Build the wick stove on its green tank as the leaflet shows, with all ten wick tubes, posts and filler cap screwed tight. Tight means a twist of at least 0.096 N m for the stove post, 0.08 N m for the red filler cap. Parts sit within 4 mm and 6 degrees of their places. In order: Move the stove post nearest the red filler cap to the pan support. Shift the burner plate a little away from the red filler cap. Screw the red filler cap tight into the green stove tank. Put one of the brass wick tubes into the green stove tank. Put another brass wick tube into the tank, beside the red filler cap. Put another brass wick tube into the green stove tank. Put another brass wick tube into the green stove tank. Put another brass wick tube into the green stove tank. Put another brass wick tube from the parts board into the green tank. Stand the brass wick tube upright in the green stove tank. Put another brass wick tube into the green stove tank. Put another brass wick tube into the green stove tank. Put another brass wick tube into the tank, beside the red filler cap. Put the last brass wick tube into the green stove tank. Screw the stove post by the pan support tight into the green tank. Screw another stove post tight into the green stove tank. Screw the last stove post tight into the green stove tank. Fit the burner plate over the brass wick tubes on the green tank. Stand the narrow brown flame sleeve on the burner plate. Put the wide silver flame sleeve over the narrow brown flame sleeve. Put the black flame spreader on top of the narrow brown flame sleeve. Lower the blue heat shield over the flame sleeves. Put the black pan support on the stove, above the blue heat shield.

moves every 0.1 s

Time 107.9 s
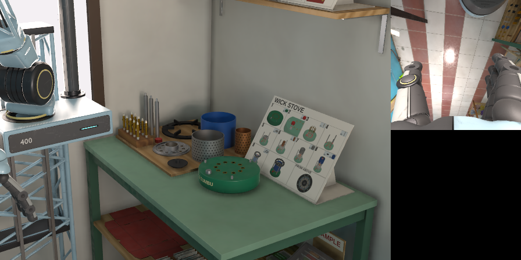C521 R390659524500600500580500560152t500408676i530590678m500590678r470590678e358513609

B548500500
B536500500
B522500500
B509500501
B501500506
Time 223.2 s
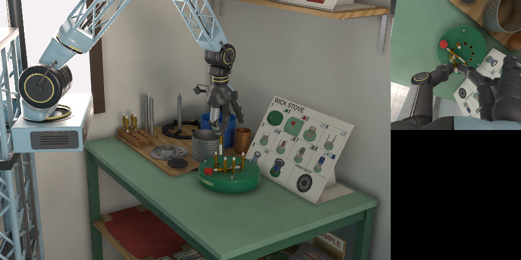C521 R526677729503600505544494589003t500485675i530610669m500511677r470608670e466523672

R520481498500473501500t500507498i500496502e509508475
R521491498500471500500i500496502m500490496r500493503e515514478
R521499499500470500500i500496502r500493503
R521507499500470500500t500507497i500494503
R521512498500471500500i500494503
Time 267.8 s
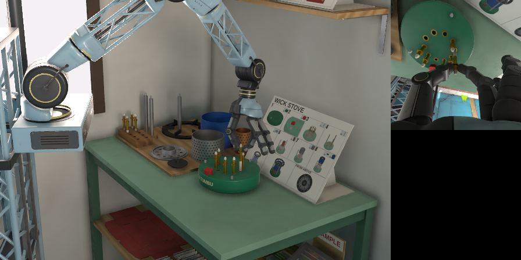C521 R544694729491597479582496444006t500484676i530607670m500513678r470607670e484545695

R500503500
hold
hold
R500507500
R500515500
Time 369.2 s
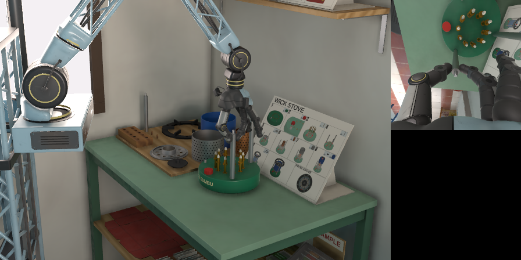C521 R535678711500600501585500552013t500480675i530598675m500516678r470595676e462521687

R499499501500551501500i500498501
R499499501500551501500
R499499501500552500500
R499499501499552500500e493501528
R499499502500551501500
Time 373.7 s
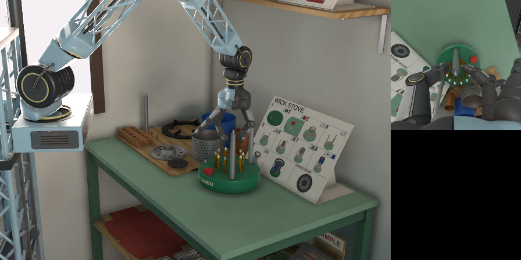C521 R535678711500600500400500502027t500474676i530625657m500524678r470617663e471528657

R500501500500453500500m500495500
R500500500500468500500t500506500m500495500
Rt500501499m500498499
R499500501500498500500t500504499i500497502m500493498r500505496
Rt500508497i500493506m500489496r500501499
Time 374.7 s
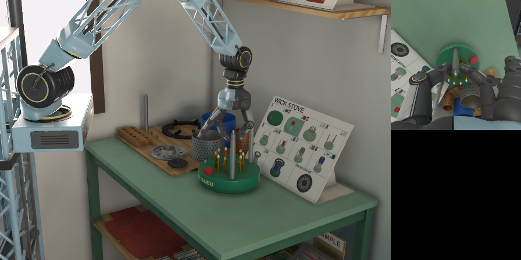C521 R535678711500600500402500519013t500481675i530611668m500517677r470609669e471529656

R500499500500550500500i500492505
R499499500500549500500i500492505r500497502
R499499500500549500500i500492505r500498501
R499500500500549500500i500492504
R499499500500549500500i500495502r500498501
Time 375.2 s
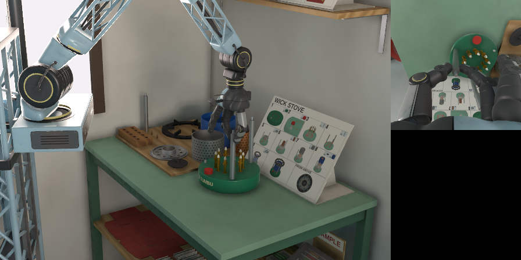C521 R535678711500600501457500590013t500481676i530599675m500517677r470607671e468524669

R499499500500549500500i500497501r500496502
R499500500500549501500i500497501
R499499500500550501500r500496502
R499499500500551500500r500496502
R499499501500551500500
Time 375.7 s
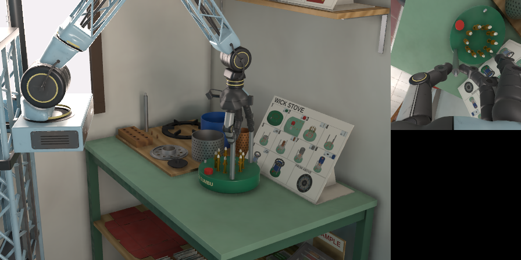C521 R535678711500600501541499591013t500481676i530595676m500517677r470602673e464522681

R499499501500551501500r500496502
R499500501500551501500
R499499501499551500500
R499499501499551500500r500498501
R499500501500551500500
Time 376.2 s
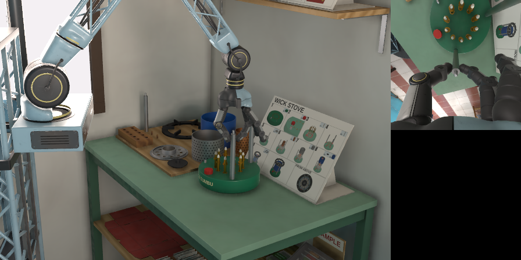C521 R535678711500600500600500508013t500481676i530595676m500517677r470598675e461521693

R499499501500552500500
R499499501500552500500
R499500501500551500500
R499500501500550501500
R500499501500549501500
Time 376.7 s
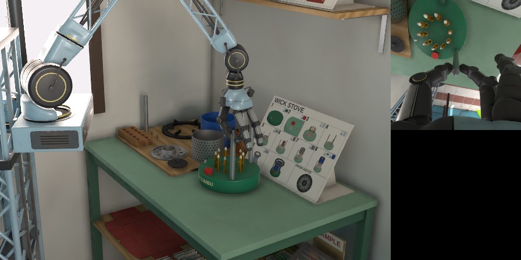C521 R535678711500600500563500422013t500481676i530595676m500517677r470597676e458522705

R500499501500549500500e493505526
R500499501500549500500
R500500501500549500500
R500500501500549500500t500508497m500488495r500499500
R500499501500549500500t500503499m500495498
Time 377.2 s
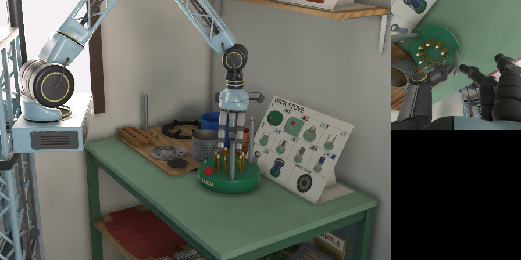C521 R535678711500600501475501403013t500481676i530595676m500517677r470596676e455525718

R500500500500549501500t500499500m500500501r500501500
R500500500500538501500m500501500r500501500
R500500500499518500500t500499500
R499500500499492500500t500499500m500500499
R499500499500468500500t500498500m500501500
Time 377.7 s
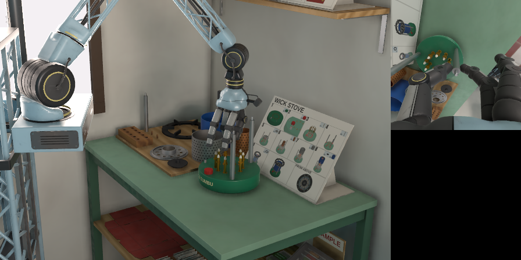C521 R535678712500600500446500416017t500479676i530595676m500520678r470597676e453528725

R500500499500455500500t500494500i500505497m500505500r500505497
R500499499500451500500t500494500i500516492m500506500r500515491
R500500501500450500500i500517491m500504500r500516490
R500500500501450500500i500519488r500516489
R500499499501451500500i500514490r500514490
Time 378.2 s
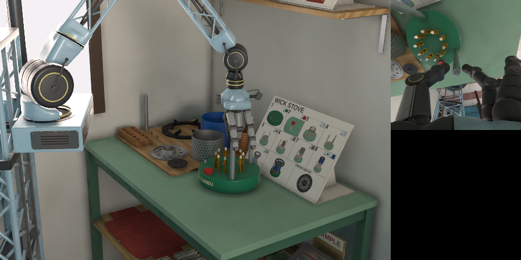C521 R535678711500600500536500407028t500473676i530616664m500525678r470615664e456524713

R500499499500451500500i500510491r500511492
R500500501500451500500i500505495
R500500500501451500500i500504496r500502498
R500499499501450500500i500503497r500502498
R500499499500449500500i500503497
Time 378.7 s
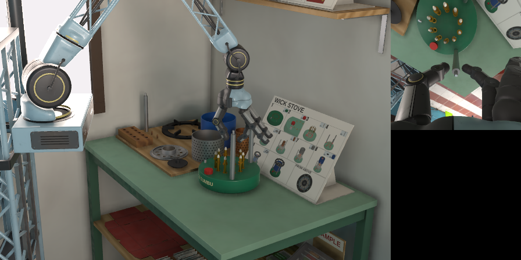C521 R535678711500600500597500475028t500473676i530619662m500525678r470622659e459521700

R500500500500449500500
R500500500500449500500i500503497
R500500499501449500500i500503497r500503497
R499500500501449500500
R500500500500449500500i500505496
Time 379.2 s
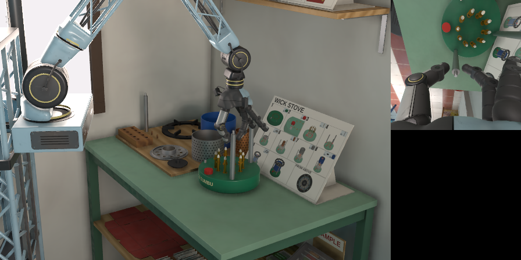C521 R535678712500600500575500566028t500473676i530616665m500525678r470622659e462521688

R500500500500448500500
R500500499500448500500i500506495
R500500499500449500500i500505496
R500500500500450500500i500504496
R500500500500451500500
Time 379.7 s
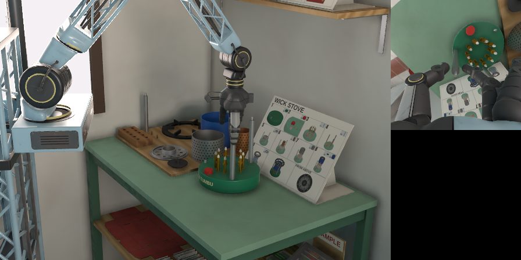C521 R535678712500600500487500599028t500473676i530623658m500525678r470622659e466523676

R500500500500452500500
R500500500500452500500
R500500500500451500500
R500500500501451500500
R500500499501451500500
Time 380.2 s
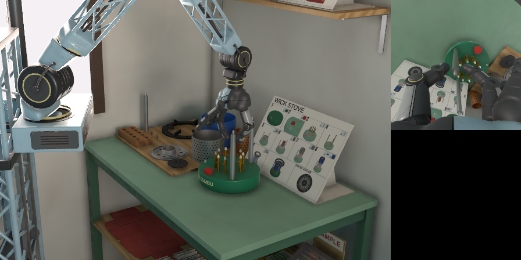C521 R535678711500600500413500549028t500473676i530624657m500525678r470622659e469526663

R500500499500451500500
R500500500500451500500t500503500m500497500r500503498
R500500501500451500500t500505500m500496500e506510480
R500500500500458500500t500505500m500496500
R500500500500476500500t500505500m500496500
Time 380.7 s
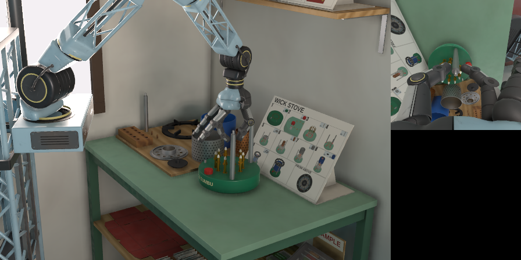C521 R535678711500600500406500467020t500477676i530624657m500521678r470624657e473531652

Rt500504500m500496500
Rt500502499m500497499
Rt500505498i500496504m500493497r500496504
Rt500510496i500493506m500485494r500493506
R499500500t500518493i500493506m500473488r500493506
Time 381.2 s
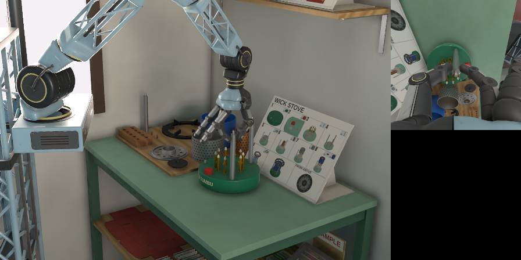C521 R535678711500600500406500465013t500481675i530620661m500517677r470620661e473532651

R499500500500506500500t500525488i500492506m500464481r500492506
R500500500500525500500i500492506r500492506
R500500501500542500500t500525488i500492506r500492506
R500500500500549500500i500492505r500492505
R500500500500549500500i500492505r500492505
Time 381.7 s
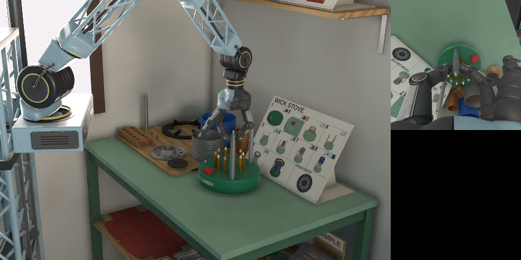C521 R535678711500600500404500526011t500482675i530608670m500516677r470608670e471528658

R499500500500549500500i500493504r500493504
R499500500500549500500i500492504r500493504
R500500500500549500500
R500500500500549500500i500494503r500495502
R499500500500550500500i500494502r500496502
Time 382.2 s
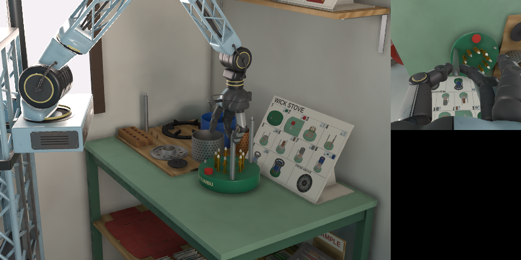C521 R535678711500600501464500593011t500482675i530598675m500516677r470599675e467524670

R499500500500549501500
R500500500500549501500r500496501
R499500501499549500500
R499500501499550500500
R499500501500551500500t500523489m500466482
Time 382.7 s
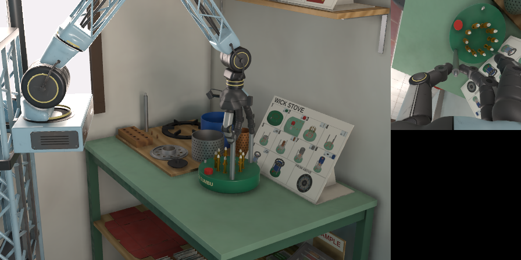C521 R535678711500600500555500584011t500482675i530594676m500516677r470594676e464522683

R499500500500538500500t500511495m500483493
R499500500500517500500t500501500m500499500
R500501500t500499500m500501500
hold
Rt500499500
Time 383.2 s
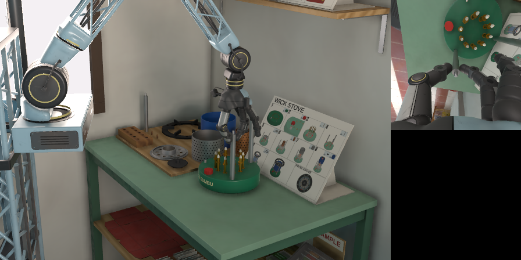C521 R535678711500600500574500568015t500480675i530594676m500518677r470594676e463521687

Rt500498500i500504498m500501500r500504498
Rt500495500i500507497m500505500r500507497
Rt500493500i500515492m500507500r500518491
Rt500495500i500521488r500517490
Ri500518488m500503501r500516489
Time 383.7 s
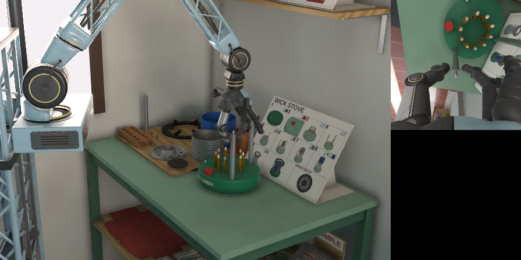C521 R535678711500600500574500568028t500473675i530613666m500525677r470612667e463521687

Ri500514490r500513490
R500495500i500508494
R500487500i500505496r500506495
R497478504500498500500i500502498
R492472513500492500500r500502498
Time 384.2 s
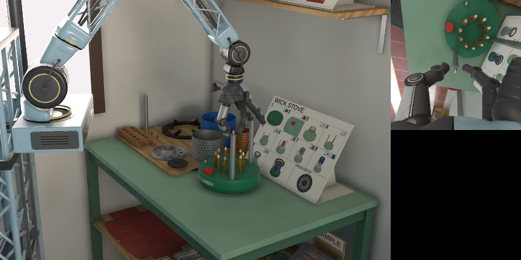C521 R534673712500600500573499569029t500473675i530622659m500525678r470623658e460519686

R485474525499486500500i500504497
R479485537499480500500
R475495544500476499500i500503497
R474500545500475499500t500500501
R474500545500475500500
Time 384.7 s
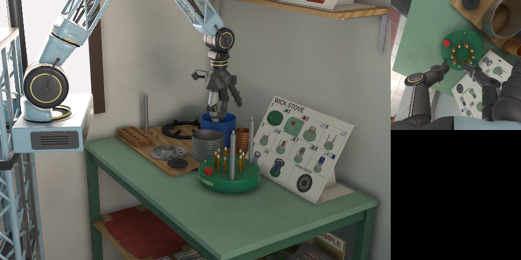C521 R521666734502600500538499593029t500473676i530625657m500525678r470624657e451514690

R474500545500475500500
R474501545501475499500
R474501545501474499500
R474500545501474499500
R474501545501475500500
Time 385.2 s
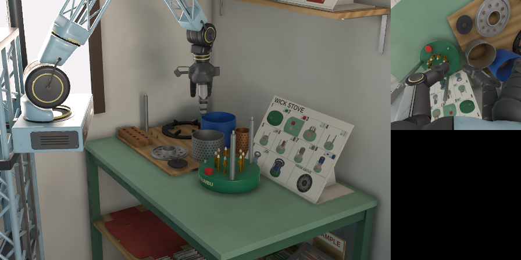C521 R507666758503600502490499599029t500473676i530625657m500525678r470624657e450514697

R474501545501475500500
R474501545501475500500
R474500545501475499500
R474500545501475499500
R474500545501475500500
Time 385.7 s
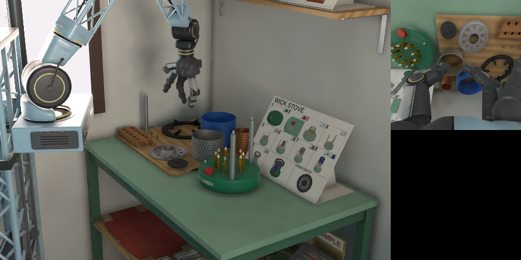C521 R492667783503600504445498584029t500473676i530625657m500525678r470624657e451517705

R475501545501475500500
R475501545501475500500
R474500545502475500500
R474500545502475500500
R474500545502475500500
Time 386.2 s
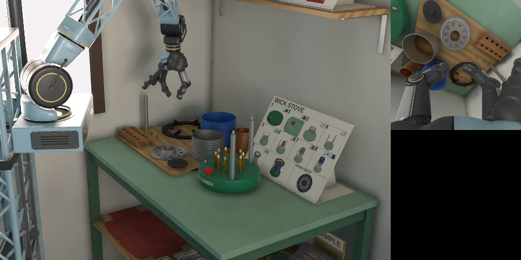C521 R478667807500600506413497549029t500473676i530625657m500525678r470624657e455524715

R474501545501475500500
R475501545501475500500
R474500545502475500500
R474500545502475500500
R474501545501475501500
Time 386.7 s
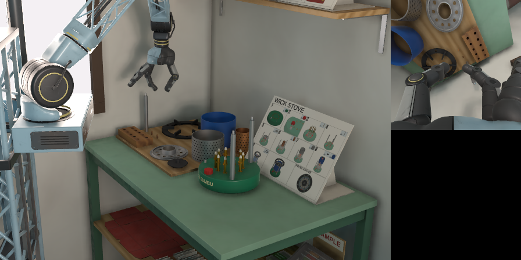C521 R464667832497600507400497502029t500473676i530625657m500525678r470624657e459534728

R475501545501476501500
R475501545502475500500
R473501545502475500500
R476504542501477500500
R479509538501480501500
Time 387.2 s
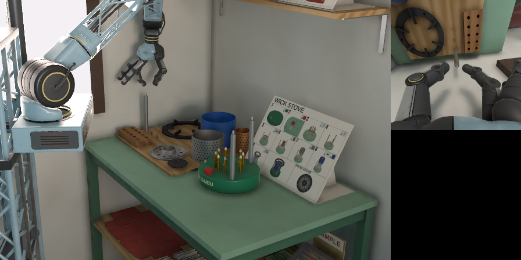C521 R450669856493600505409495458029t500473676i530625657m500525678r470624657e461550745

R485513527501485501500
R491515514501492500500
R497514504
R500507501
R500501500501500500500
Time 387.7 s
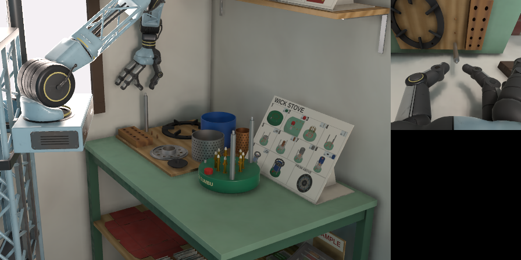C521 R447675862492600505415495448029t500473676i530625657m500525678r470624657e461559753

R500499499
hold
R500503499
R498511499
R497519499
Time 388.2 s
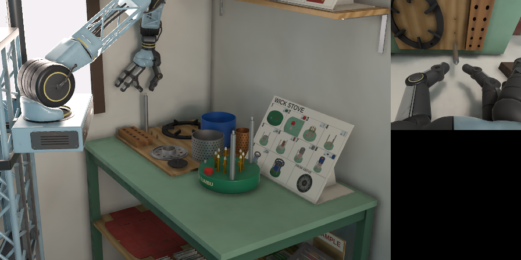C521 R446678861492599505415496448029t500473676i530625657m500525678r470624657e461559753

R498524499
R499524499t500504500m500497500
R499522499t500506500m500495500
R499515500t500506500m500495500
R500506500t500506500m500495500
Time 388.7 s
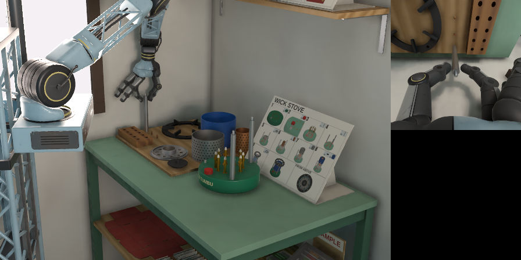C521 R446689861492600505415495448019t500478676i530625657m500521678r470624657e462564756

R500501500t500505500m500495500
Rt500502499m500498499
Rt500505498i500497503m500492497r500498502
Rt500509496i500493506m500486494r500496504
R500495499t500511495i500493506m500483493r500492506
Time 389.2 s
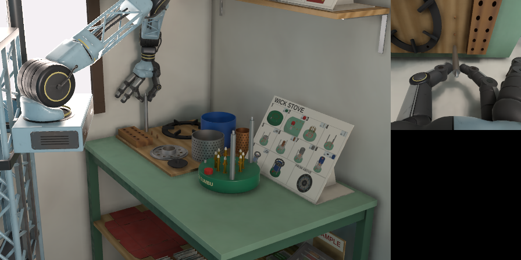C521 R446689861492600505415496448013t500481676i530621661m500518677r470622659e462565756

R500486499i500492506r500492506
R503477494t500511496i500492506r500492506
R509470484500501500500i500492506r500492505
R517471471500503500500i500492505r500492505
R523479460500504500500i500492505r500492505
